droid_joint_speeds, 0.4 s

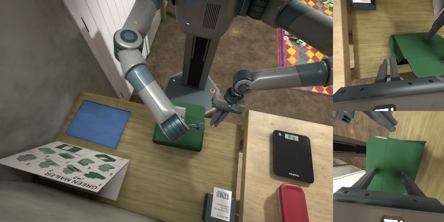R joints 95 -1 -105 54 -57 100 -43, 608 38 165, -46 -5 -89, 88 10 -46, 93. L joints 107 47 -121 129 -113 58 97, 556 200 126, 33 -14 -93, 12 -97 19, 10. Torso joints 722. Base. Camera 897 99 896, -39 -16 -91, -32 95 -3

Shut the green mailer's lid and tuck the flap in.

[0.00, 0.12, -0.03, 0.36, -0.11, -0.25, 0.15, 0.27, -0.34, 0.19, 0.28, -0.83, 1.48, -0.74, -1.65, 0.99, 0.001, 0.000, 0.000, 0.000]
